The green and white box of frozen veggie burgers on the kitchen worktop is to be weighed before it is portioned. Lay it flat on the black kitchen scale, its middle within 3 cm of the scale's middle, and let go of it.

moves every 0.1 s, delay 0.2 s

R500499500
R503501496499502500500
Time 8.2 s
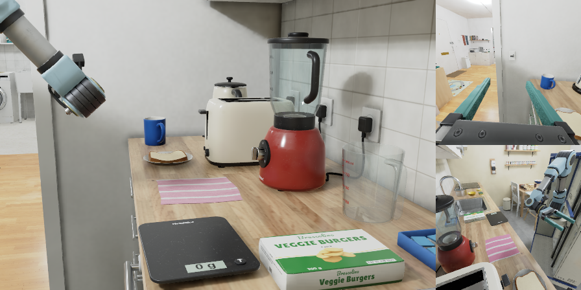C512 R406526537464507593593509536080e369459451

R508502491497505501497
R515504485495508502500
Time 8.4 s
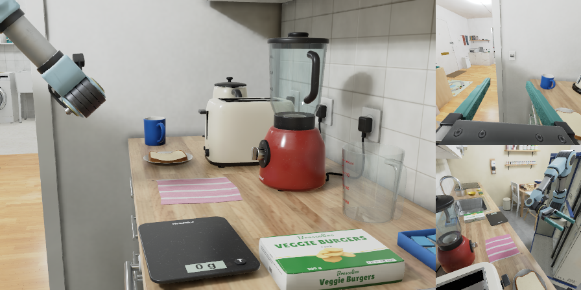C512 R406526537464507593593509535080e369459451

R521507479492511502500
R525509475491514502500
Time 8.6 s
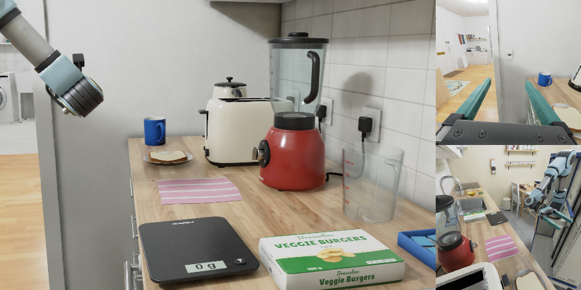C512 R408527535468510594595511531077e368459450

R528508472490516503496
R528510471490516503500
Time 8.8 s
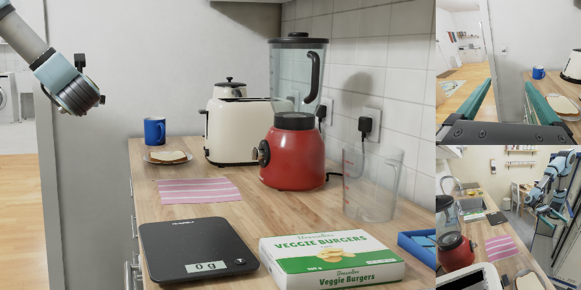C512 R413529530477515596597514521077e367458447

R528510471490516503500
R529510471489516503500
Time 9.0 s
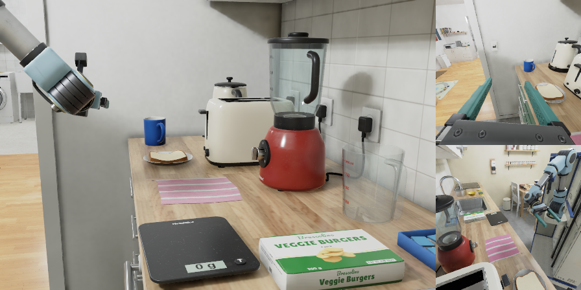C512 R419530524488522597598518509073e363457444

R528511471489516503496
R528513470489516502500
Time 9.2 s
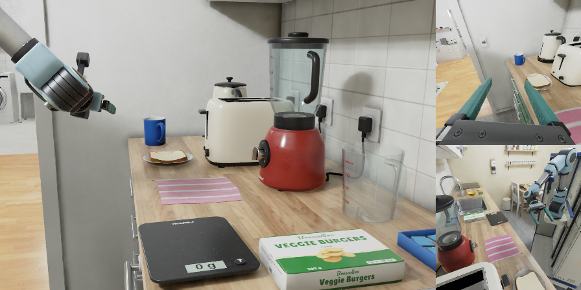C512 R425533517499529596598520496073e360456441

R528515470490515502500
R528516470490515503500
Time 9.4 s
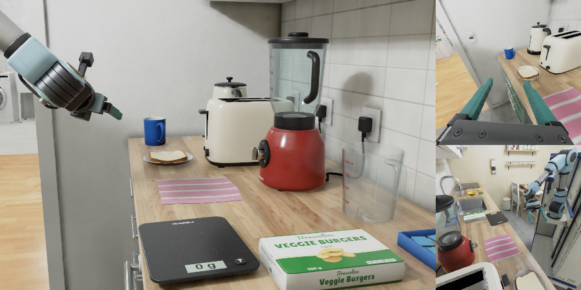C512 R431535511509536593596521482069e358455439

R528518470490516503497
R527519469489516503500
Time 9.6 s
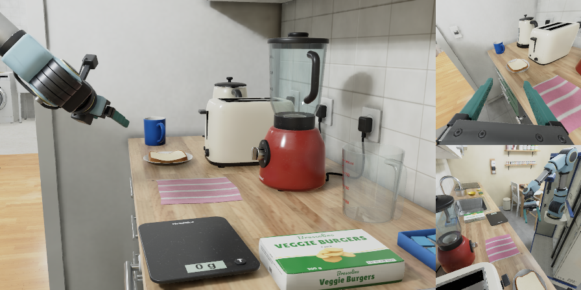C512 R437539505518543588593521470069e356455438

R527521469489516503500
R527522468489516503500
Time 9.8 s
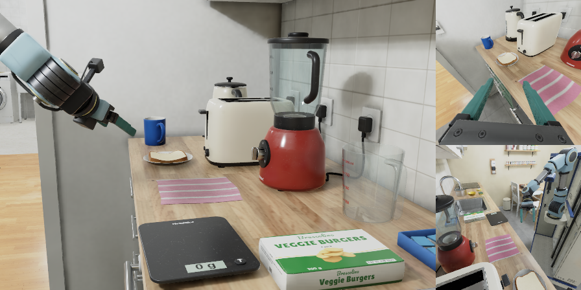C512 R443543498527550582588521458066e356455437

R527524468490516503497
R527525468490516502500
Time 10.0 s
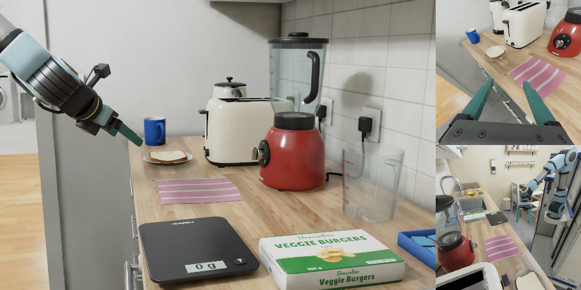C512 R449548491535557574582519446066e356455437

R527526468489516502500
R526526468489516503500
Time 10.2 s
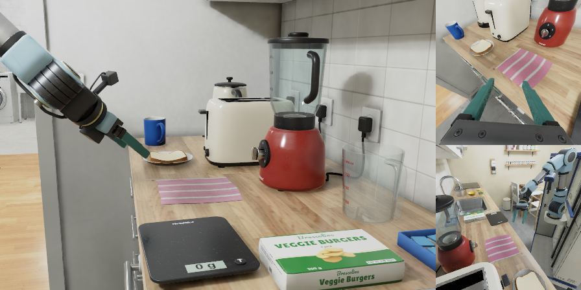C512 R455553484542563565575517436063e358455438

R525526468490516503500
R525526468490516503500
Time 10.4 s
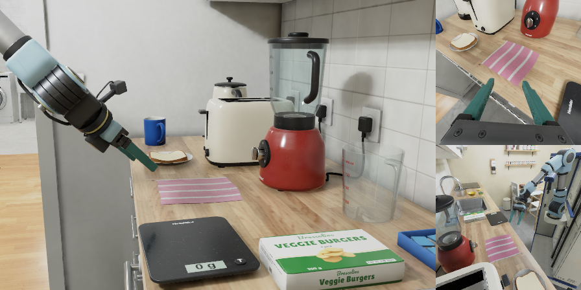C512 R461559477548569555567512426063e361456439

R523524470490515502497
R519520475492512502500
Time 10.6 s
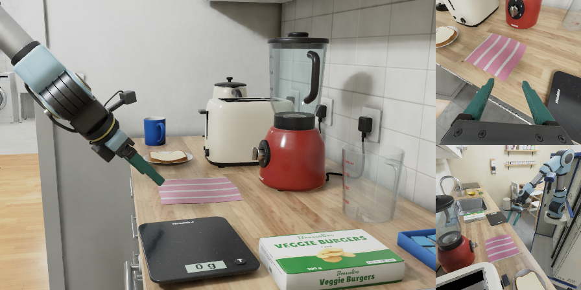C512 R466564470552573544557508418063e365457441

R514514482494509501500
R508507490
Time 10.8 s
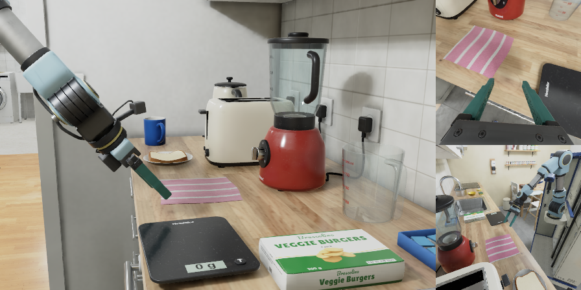C512 R471570464555577533548503413060e370458443

R502502496499502500500
R500500499
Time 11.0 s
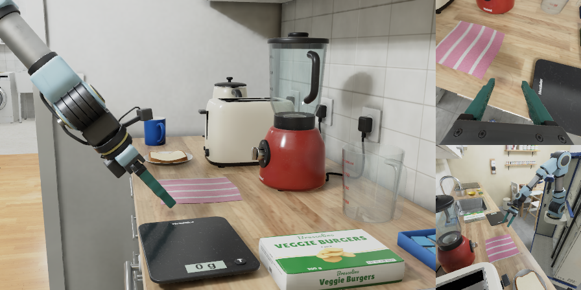C512 R474572461556579527543500410060e373459444

hold
hold
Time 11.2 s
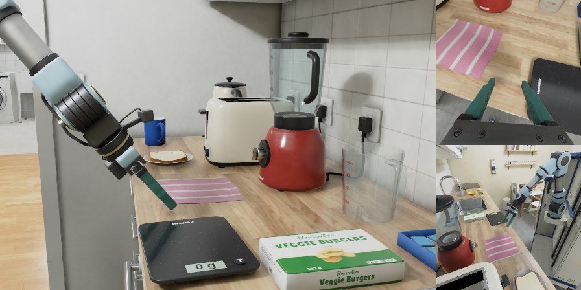C512 R474573460556579526543500410060e374460445

hold
hold
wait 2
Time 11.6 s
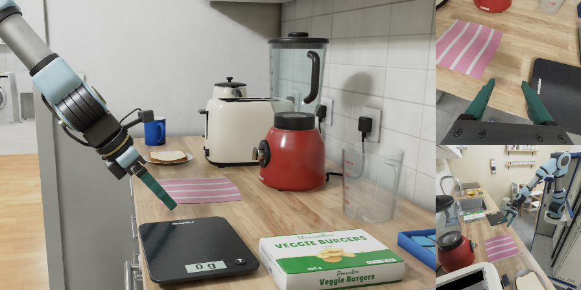C512 R474573460556579526543500410060e374460445

R499498500
hold
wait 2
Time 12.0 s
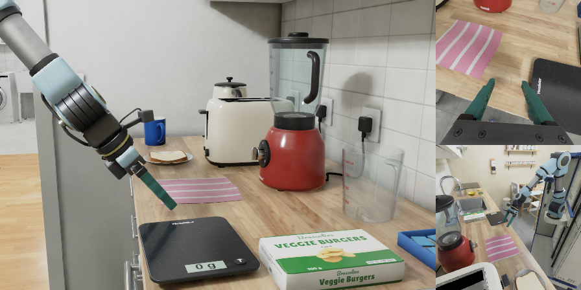C512 R474572460556579527543500410060e373460445

R501501499
R502503499
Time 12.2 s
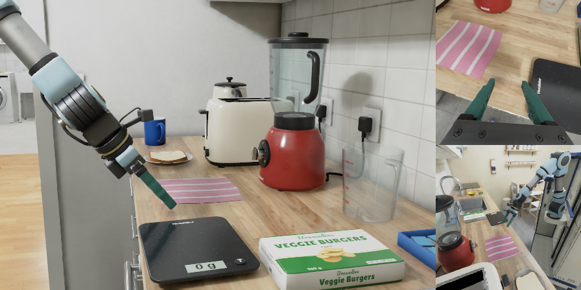C512 R474572460556579527543500410060e373460445

R503503499
R504503499
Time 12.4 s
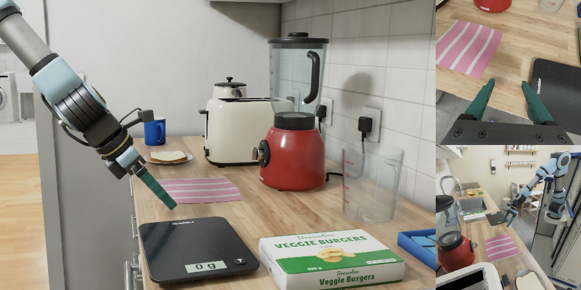C512 R474573460556579526543500410060e374460445

R504503498
R503504498
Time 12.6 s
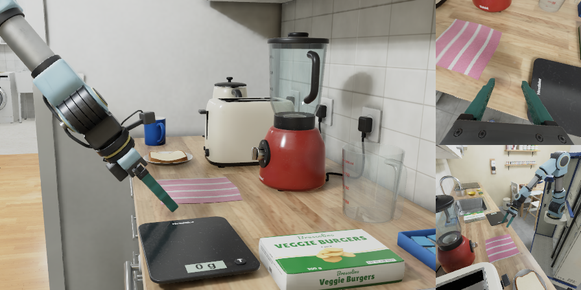C512 R475574460556579526543500410060e375460445

R503504498
R504503499
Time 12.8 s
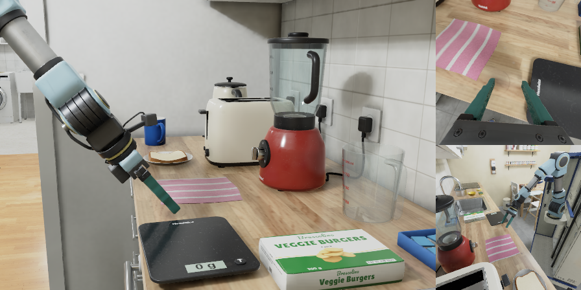C512 R476574460556579527543500410060e376461445

R504503499
R503504498
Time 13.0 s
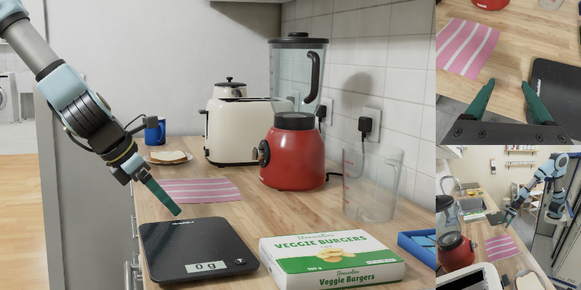C512 R476576459556579527543500410060e377461446

R503504497
R503503497e504502505
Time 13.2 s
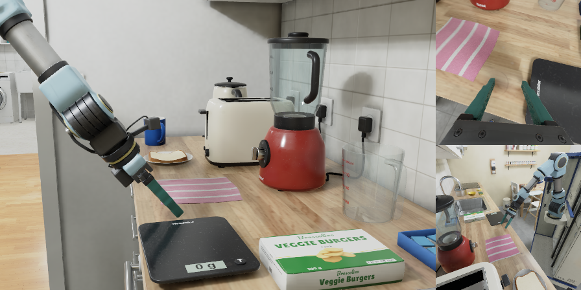C512 R477576459556579527543500410060e379462446

R502502497
R501501496
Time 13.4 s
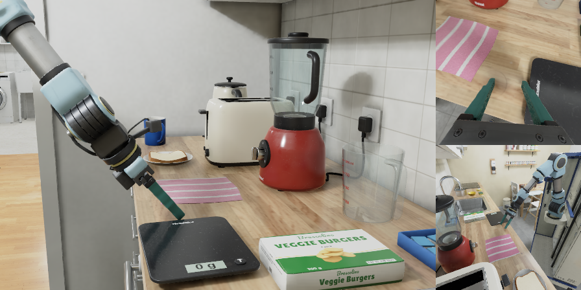C512 R478577459556579526543500410060e380462446

R501500494
R501500494
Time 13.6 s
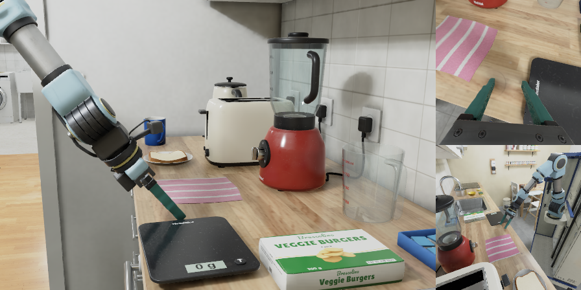C512 R478578458556579527543500410060e381463447

R502500493
R502500492
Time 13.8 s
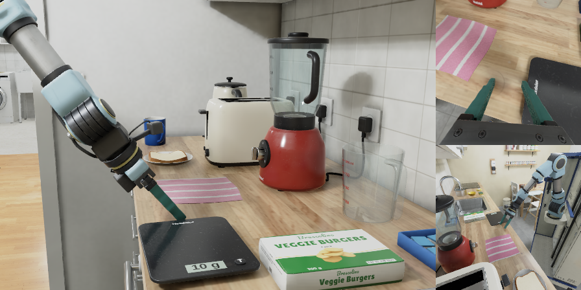C512 R479578457556579527543500410059e381463447

R502499492
R502499491
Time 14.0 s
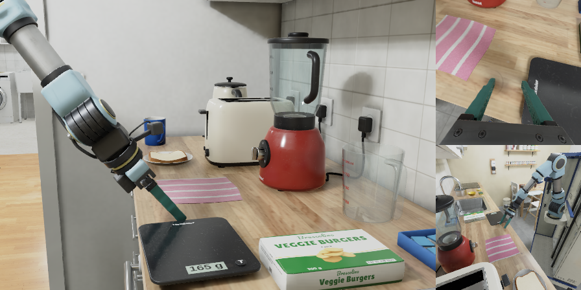C512 R479578456556579527543500410059e381463447

R502499492
R502500492
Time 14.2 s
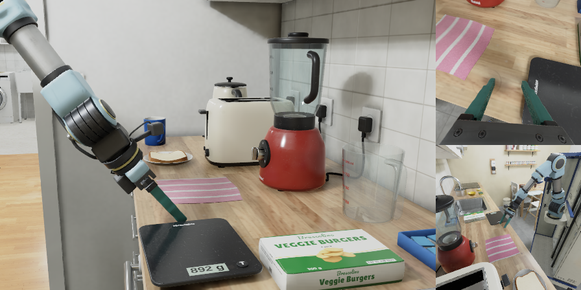C512 R479578455556579527543501410059e382463446

R502500492
R502499492
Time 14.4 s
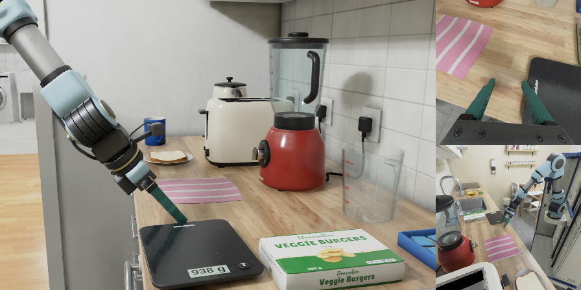C512 R479578454556579527543501410059e382463446

R502499491
R502499492
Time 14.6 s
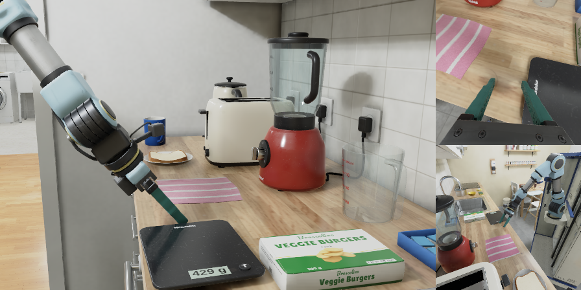C512 R480578453556579527543501410059e382463446

R502499492
R502499492
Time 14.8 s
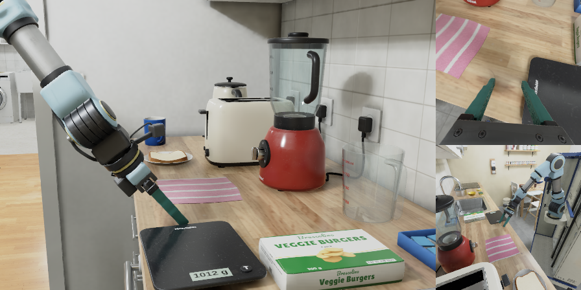C512 R480578451556579527543501410059e383463446

R501499493
hold
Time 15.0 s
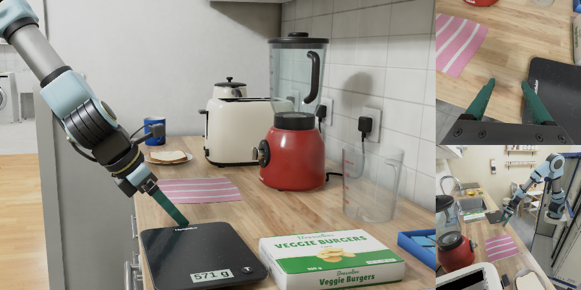C512 R481578450556579527543501410059e383463445

hold
hold
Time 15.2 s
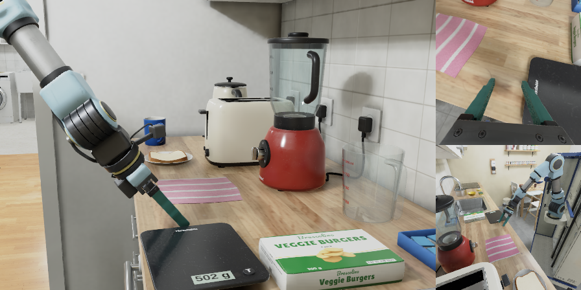C512 R481578449556579527543501410060e383464445

R500490500
R500479501
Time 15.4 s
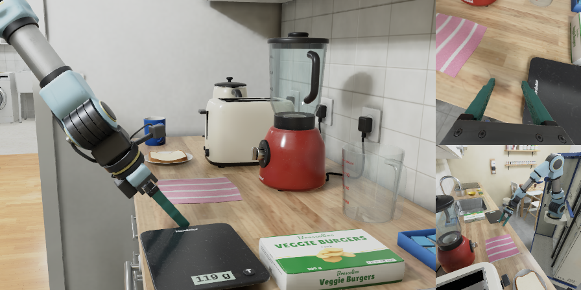C512 R481578449556579527543500410060e383464445

R500472502
R502473501
